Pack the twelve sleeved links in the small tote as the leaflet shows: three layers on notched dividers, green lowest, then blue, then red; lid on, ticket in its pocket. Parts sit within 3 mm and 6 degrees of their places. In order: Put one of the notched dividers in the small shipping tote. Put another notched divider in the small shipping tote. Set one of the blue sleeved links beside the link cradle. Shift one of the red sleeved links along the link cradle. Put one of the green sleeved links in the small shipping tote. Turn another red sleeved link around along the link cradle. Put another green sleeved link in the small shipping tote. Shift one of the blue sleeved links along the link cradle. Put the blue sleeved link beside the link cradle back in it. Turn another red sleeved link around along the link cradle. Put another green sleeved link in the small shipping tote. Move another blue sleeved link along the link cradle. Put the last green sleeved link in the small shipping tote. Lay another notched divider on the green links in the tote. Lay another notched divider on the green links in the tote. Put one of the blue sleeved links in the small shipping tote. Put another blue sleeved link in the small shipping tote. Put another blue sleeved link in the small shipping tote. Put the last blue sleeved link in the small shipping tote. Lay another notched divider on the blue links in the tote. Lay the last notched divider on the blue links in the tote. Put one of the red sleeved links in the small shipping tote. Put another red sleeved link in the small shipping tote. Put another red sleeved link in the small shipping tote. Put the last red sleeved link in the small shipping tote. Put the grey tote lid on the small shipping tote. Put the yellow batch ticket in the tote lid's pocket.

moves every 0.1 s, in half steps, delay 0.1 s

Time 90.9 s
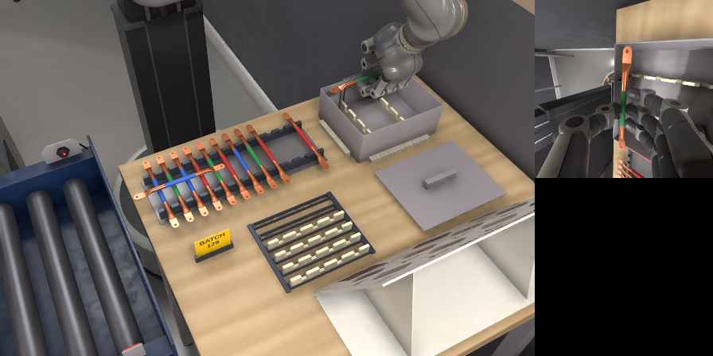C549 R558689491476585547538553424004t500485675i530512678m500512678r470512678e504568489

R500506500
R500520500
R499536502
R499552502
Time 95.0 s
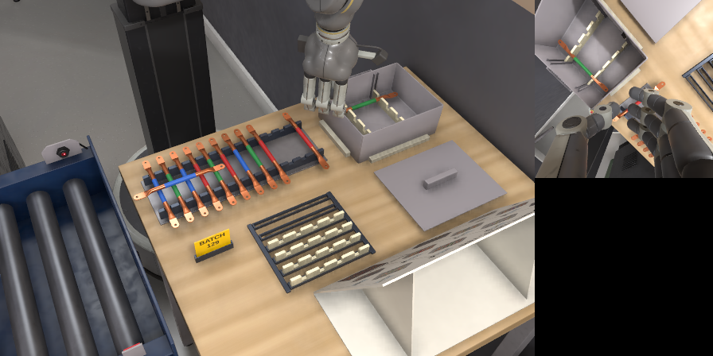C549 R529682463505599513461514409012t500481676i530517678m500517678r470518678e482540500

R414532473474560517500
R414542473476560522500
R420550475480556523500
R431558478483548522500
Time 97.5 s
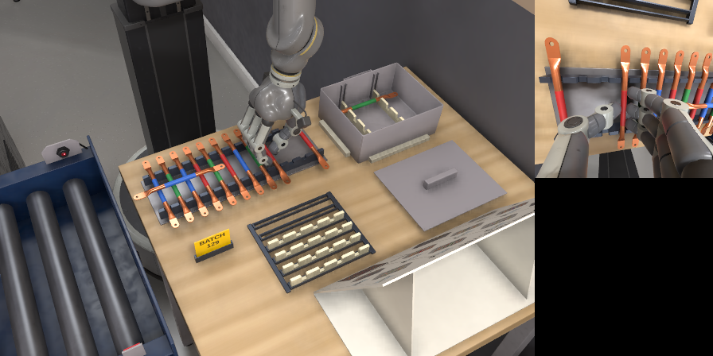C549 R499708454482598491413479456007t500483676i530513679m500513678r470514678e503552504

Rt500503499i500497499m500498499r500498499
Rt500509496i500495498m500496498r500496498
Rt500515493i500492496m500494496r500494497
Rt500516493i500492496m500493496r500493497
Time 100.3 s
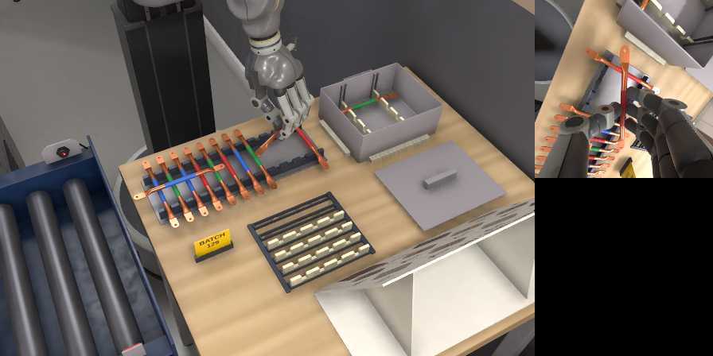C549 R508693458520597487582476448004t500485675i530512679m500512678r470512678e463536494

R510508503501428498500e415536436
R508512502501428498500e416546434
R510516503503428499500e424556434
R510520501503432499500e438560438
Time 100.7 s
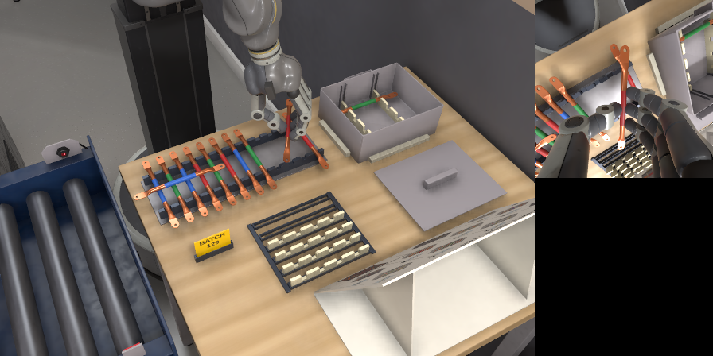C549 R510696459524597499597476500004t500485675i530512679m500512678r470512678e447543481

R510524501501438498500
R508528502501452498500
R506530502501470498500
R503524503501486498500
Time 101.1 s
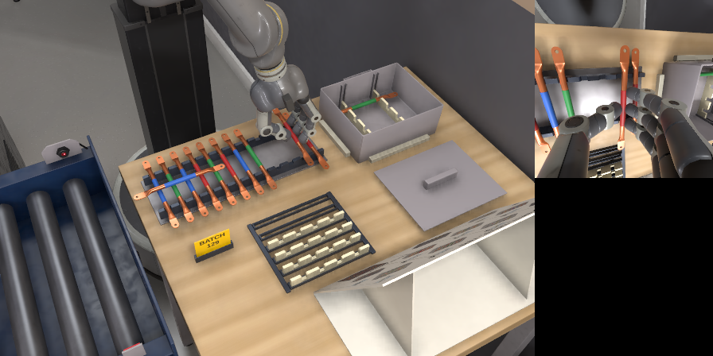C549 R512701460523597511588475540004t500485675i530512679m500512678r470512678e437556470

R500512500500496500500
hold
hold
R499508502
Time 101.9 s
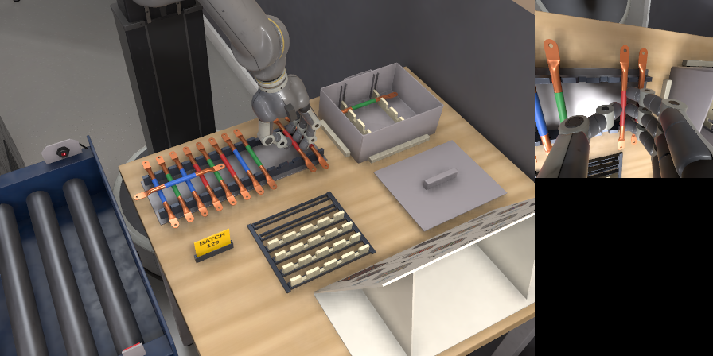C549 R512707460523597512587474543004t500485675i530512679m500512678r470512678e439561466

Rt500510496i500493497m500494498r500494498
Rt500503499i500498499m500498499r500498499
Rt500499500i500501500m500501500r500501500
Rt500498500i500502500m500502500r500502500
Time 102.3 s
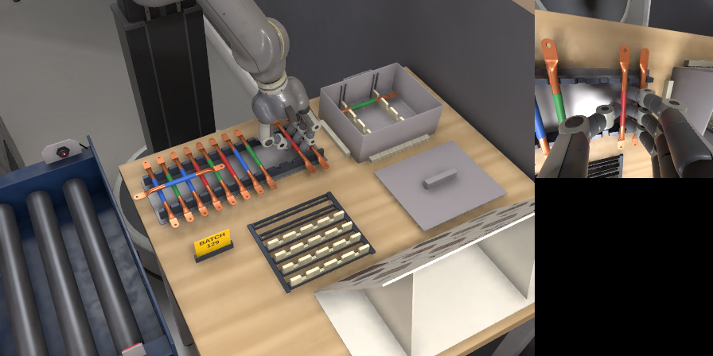C549 R512708460523597512587474543005t500484675i530512679m500512678r470513678e439561465

Rt500497500i500503500m500503500r500503500
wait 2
Rt500501500i500503500m500502500r500501500
Rt500501500
Rt500500501i500501500
Rt500500501
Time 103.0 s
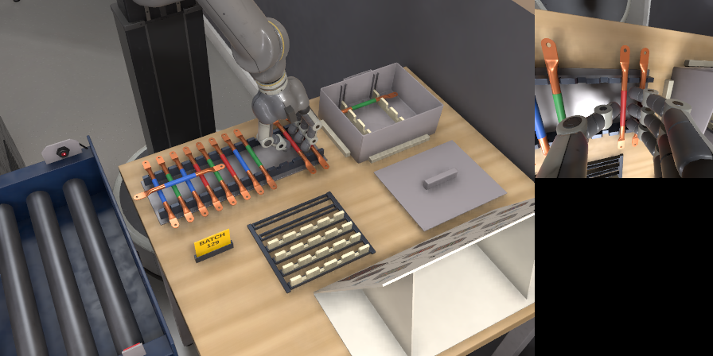C549 R512708460523597511587474543011t500482676i530517679m500517678r470516678e440561466

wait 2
R500492500
R498482499t500499500i500501500r500501500
R494472498499500502500
R490468497496500505500
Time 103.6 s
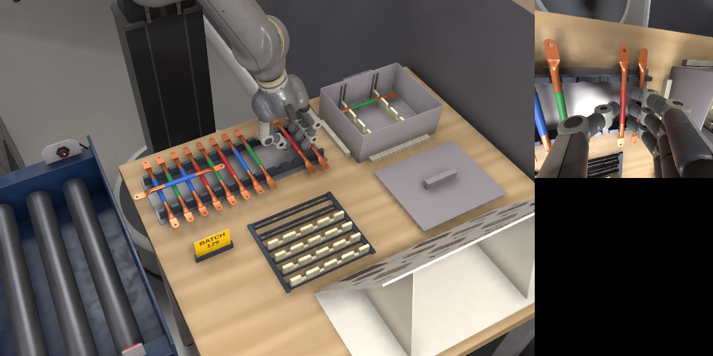C549 R512706460523597511587474543012t500482676i530517679m500517678r470516678e439560466

R482472492490500520500
R473478487485500535500e579450544
R466484483476500549500e595466538
R455492475471498560500e601488525
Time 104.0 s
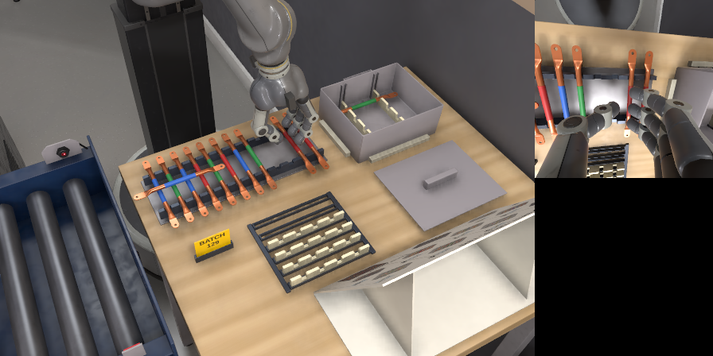C549 R508700458509599505589490544013t500481676i530517679m500517678r470517678e446551473

R456500474471498560500e610508518
R463508478472500554500
R473514485477500539500
R484516491486500525500e568522511
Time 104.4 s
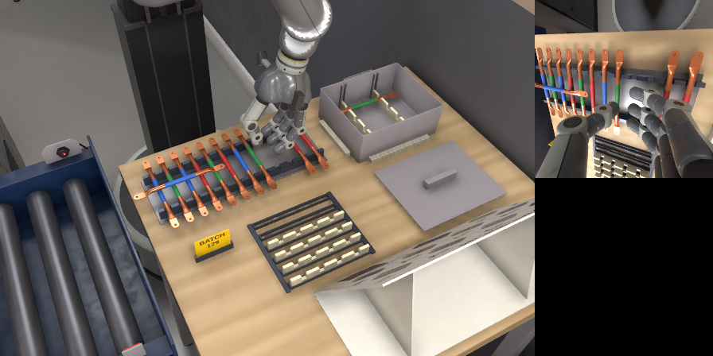C549 R497700453468594485584535542013t500481676i530517679m500517678r470517678e468552478

R491510495e540514506
R498504499496500505500e514506502
Re504502499
hold
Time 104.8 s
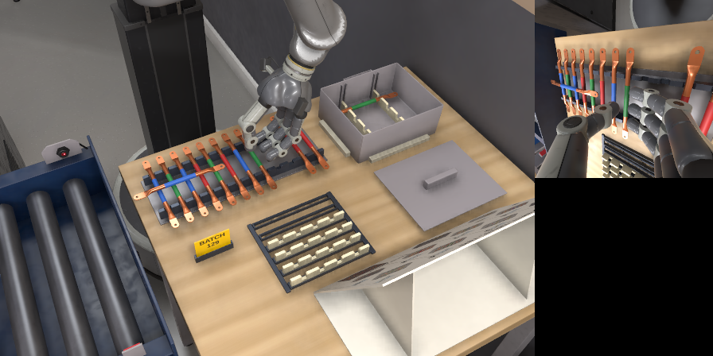C549 R495702451458588479579547539013t500481676i530517679m500517678r470517678e477555479

hold
R498508499
R494516500500498500500
R494520498
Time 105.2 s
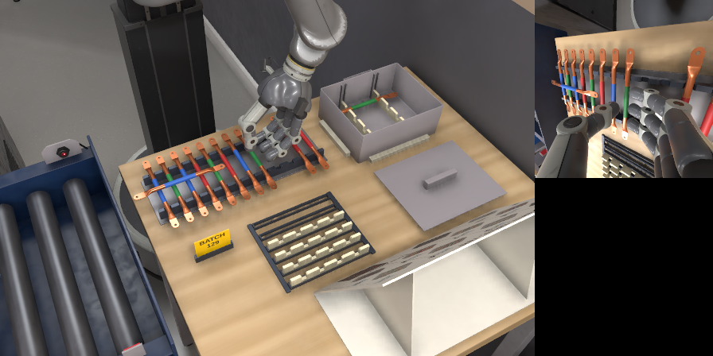C549 R495703451458588479579547539013t500481676i530517679m500517678r470517678e477555479

R494520498
R496520499
R496516499
R496508499
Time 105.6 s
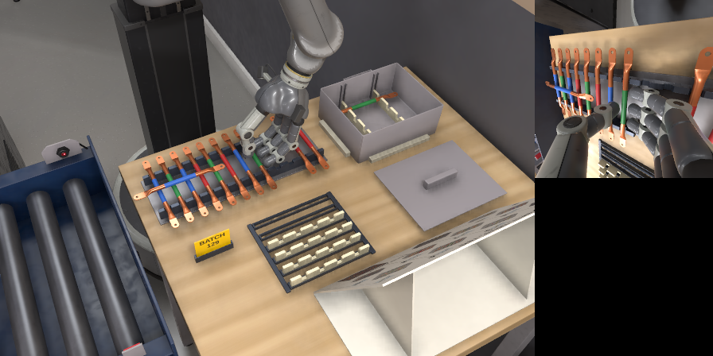C549 R493707451458588478579547540013t500481676i530517679m500517678r470517678e479558477

R498502499
hold
Rt500506500i500494500m500495500r500495500
Rm500494500r500494500
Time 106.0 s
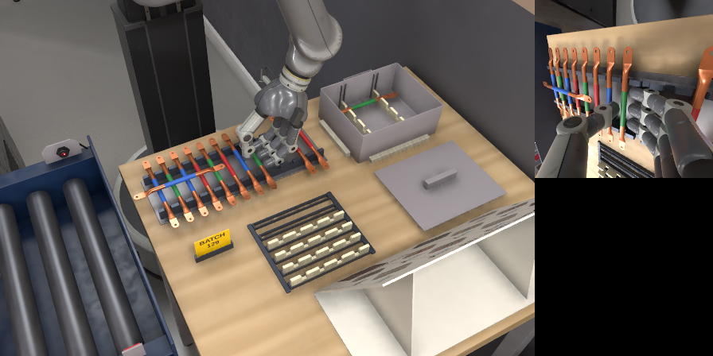C549 R493708451458588478579547540013t500481676i530517679m500517678r470517678e479559476

Rt500506500i500494500
Rt500501499i500498499m500499499
Rt500507497i500496498m500497498r500497498
Rt500513494i500493497m500494497r500494497
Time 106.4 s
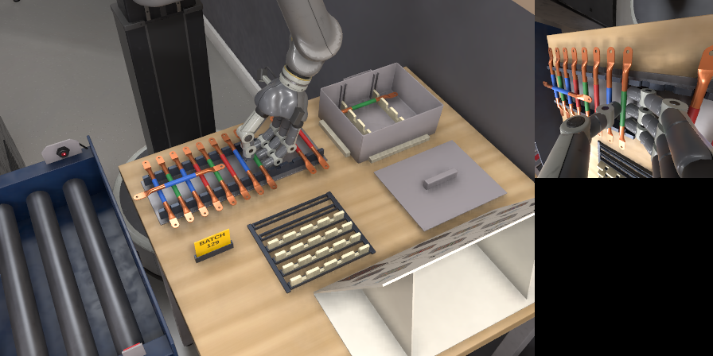C549 R493708451458588478579547540007t500483677i530513679m500513679r470513679e479559476

Rt500518492i500491496m500491497r500492496
hold
Rt500516493
hold
hold
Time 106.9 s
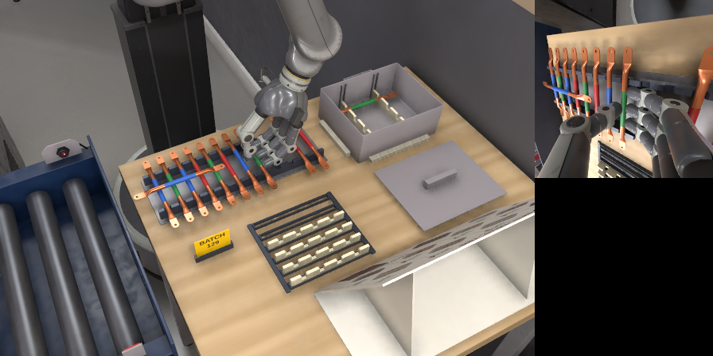C549 R493708451458588478579547540004t500485676i530512678m500513678r470513678e479559476

R500492500
R502480501
R506468502500498500500
R515456505500492500500
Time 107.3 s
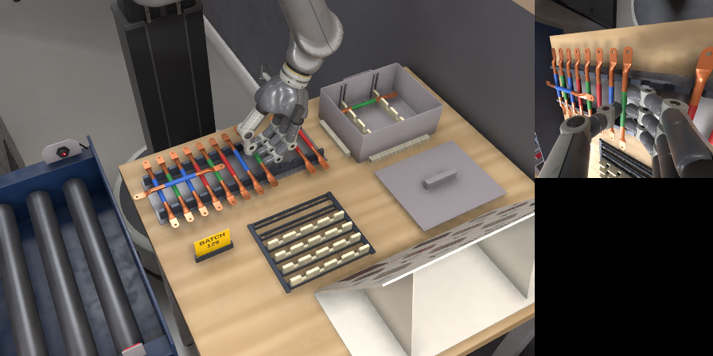C549 R493705451458588478578547540004t500485676i530512678m500513678r470513678e478557477

R542444513499474502500
R572436523499456502500
R595438530499442502500
R607448532497434503500e522472549
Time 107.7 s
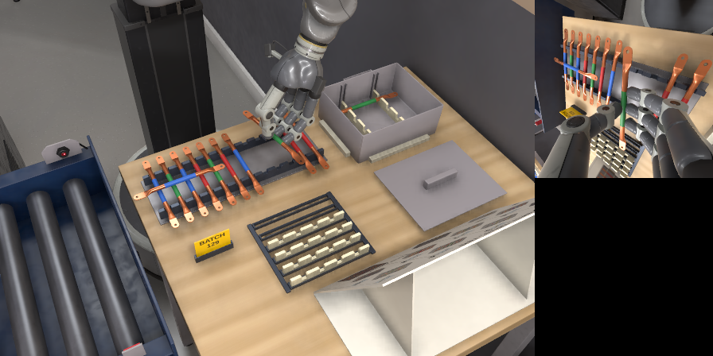C549 R505693454464588468566548558004t500485676i530512678m500512678r470513678e479549485

R613460534497430503500
R615468534497430501500
R615476534496428501500
R616482532496428499500
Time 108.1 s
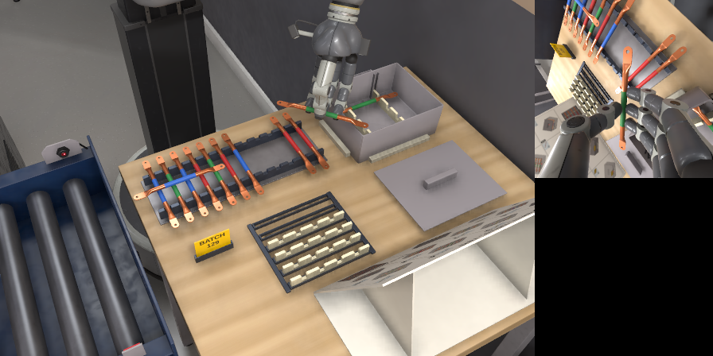C549 R531684461485587452526550583004t500485676i530512678m500512678r470513678e484544495

R616490532498428499500e517502512
R614498532496430499500e518510503
R601512525497436497500
R583522522499446497500
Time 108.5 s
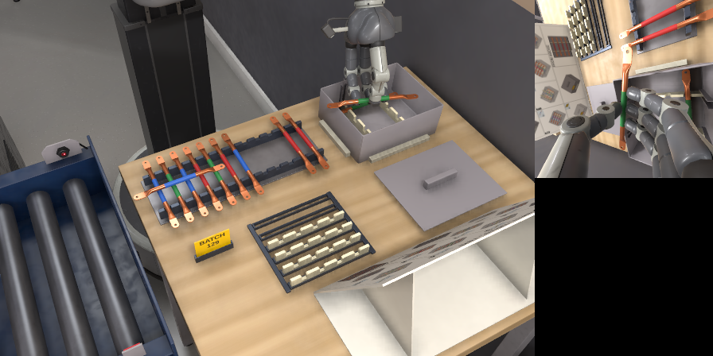C549 R557683468512585449480552583004t500485676i530512678m500512678r470513678e489545499

R555528513499464497500
R526528504499482497500
R508520502501494498500
hold
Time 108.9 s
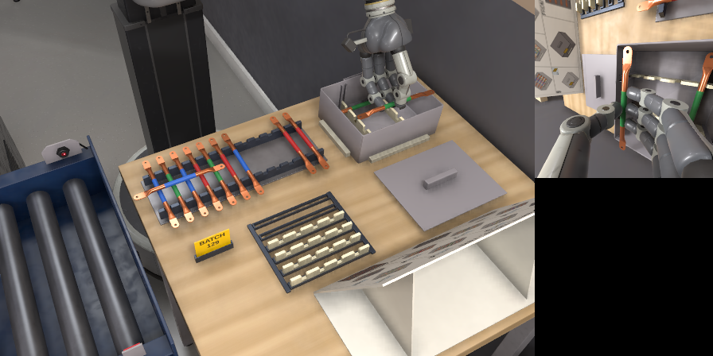C549 R568688471523585452461553575004t500485676i530512678m500512678r470513678e494549497

hold
hold
hold
hold
R499512497
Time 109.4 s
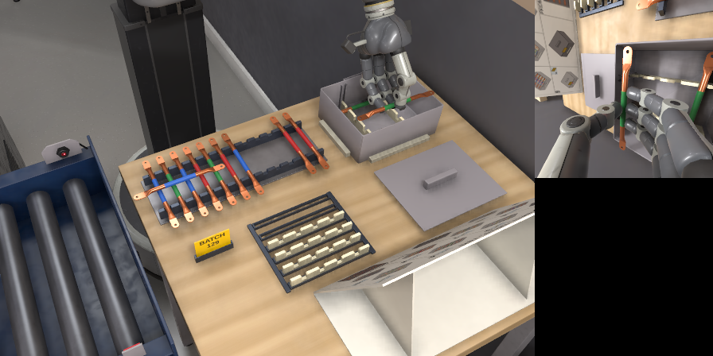C549 R568689471524585453462553576004t500485676i530512678m500512678r470513678e494550497

R499528496
R499546496
R501558498
R501560498
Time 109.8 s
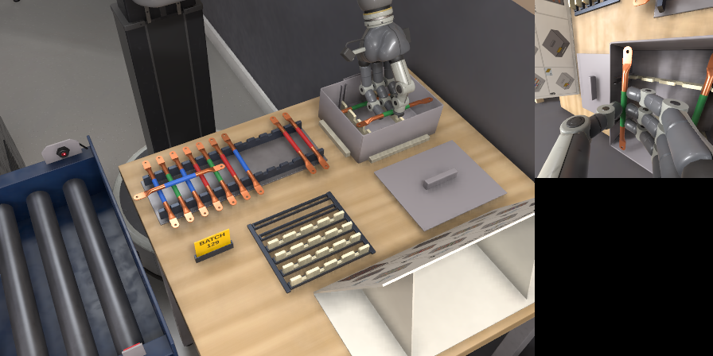C549 R568695470524585453462553576004t500485676i530512678m500512678r470513678e497554495

R501554498
R501538498e514532481
R500524500
R498518499
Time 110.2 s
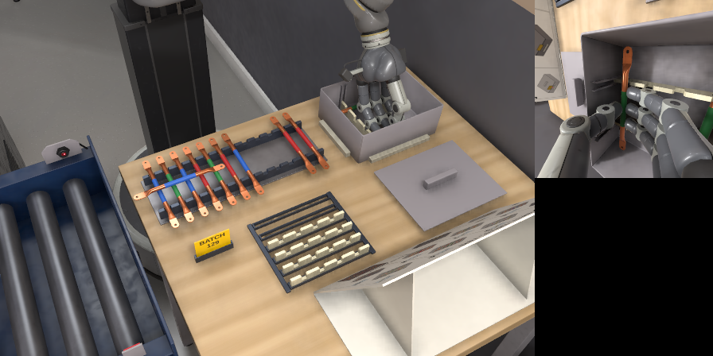C549 R568706470524585452462553576004t500485676i530512678m500512678r470513678e502563491

R499514502
R499510502
Rt500512495i500494498m500494498r500494498
Rt500504498i500498499m500498499r500498499
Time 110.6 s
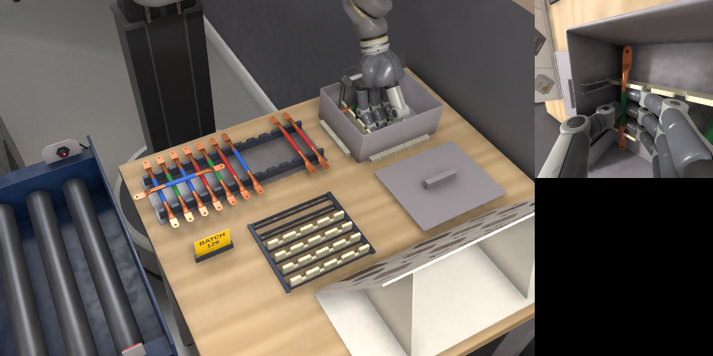C549 R568710470524585453462553576004t500485676i530512678m500512678r470513678e504565490

Rt500499500i500501500m500501500r500501500
Rt500498500i500502500m500502500r500502500
Rt500497500i500503500m500504500r500504500
Ri500504500
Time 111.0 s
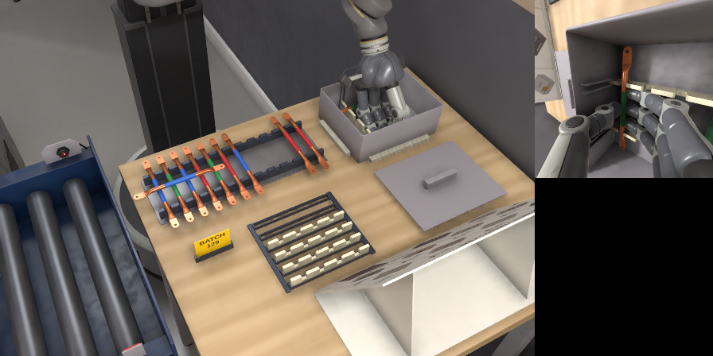C549 R568710470524585453462553576007t500483676i530513678m500513678r470514678e504565490

Rt500498500r500504500
Rm500503500
Ri500503501r500503501
Rm500503501r500503501
Ri500504501m500503501
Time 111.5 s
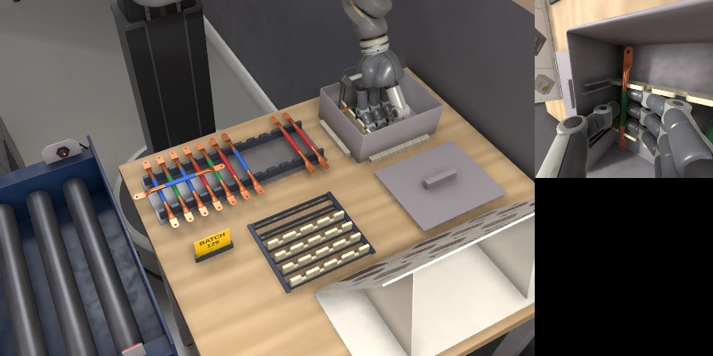C549 R568709470524585452462553576012t500481676i530516678m500516678r470516678e504565490

Rm500503501r500503501
Rr500504501
R498500499m500503501
R497494503
R496486507
R494472513i500502500m500500501r500500501
R490458518i500501500m500499500r500498500
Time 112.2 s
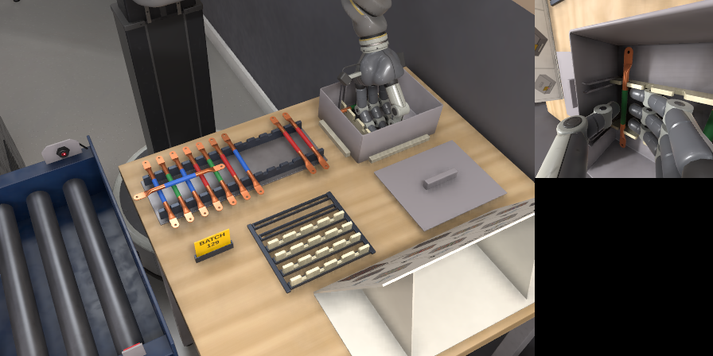C549 R568708471524585453462553576015t500481676i530519679m500519678r470520678e503564491

R478438523502504501500i500499500m500498500
R467422525504512501500r500498499
R448420519506522502500i500498499m500499499
R428428509509532505500
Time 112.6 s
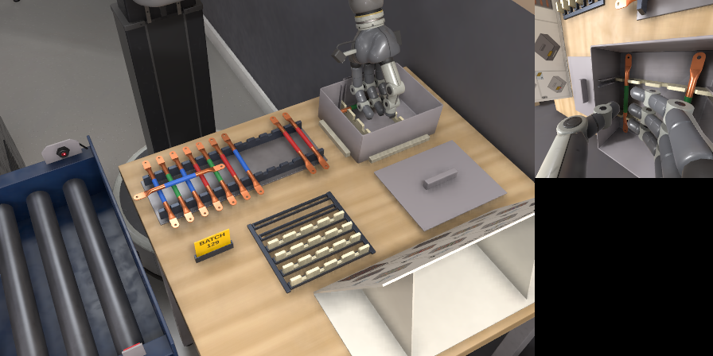C549 R563695476522585453465552578014t500481676i530519679m500518679r470518678e496552496

R411444491513546506500i500499500e434450509
R396460476515558505500
R390478463518564502500
R390490457519566500500
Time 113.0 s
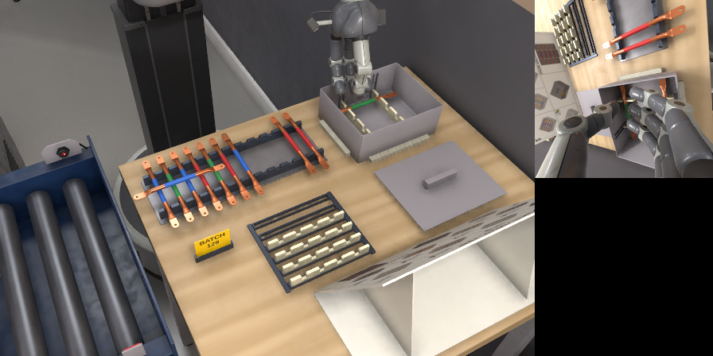C549 R543682475505590456492544589013t500481676i530518678m500517678r470517678e482540500

R388504450519566500500
R391514447520566498500
R392524443519566493500e437508455
R393532441518564491500e435514452
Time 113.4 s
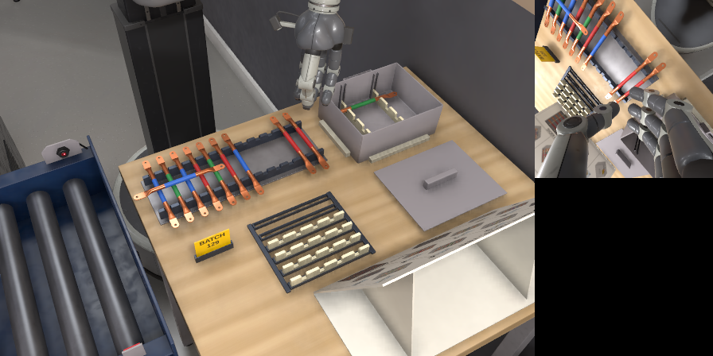C549 R519682465488595471537531587013t500481676i530517678m500517678r470517678e469537495

R395540442514562490500e438520451
R404546447512560489500
R416552453509552490500
R433552460507540492500
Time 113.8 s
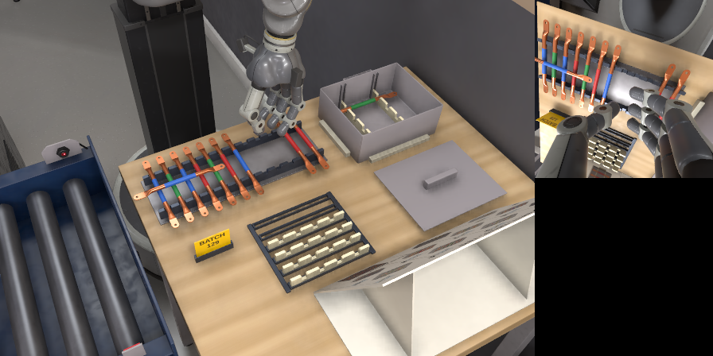C549 R496691453486598489576518562013t500481676i530517678m500517678r470517678e455541484

R459544477504524495500
R482532490501512498500
R495516496
hold
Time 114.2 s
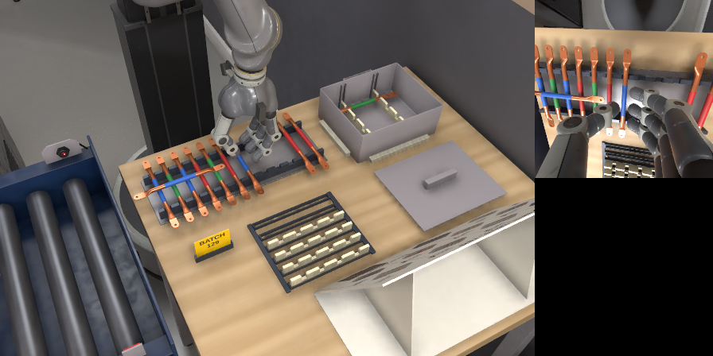C549 R486701447489599495589512545013t500481676i530517678m500517678r470517678e450548477

R500500500
hold
hold
R498508499
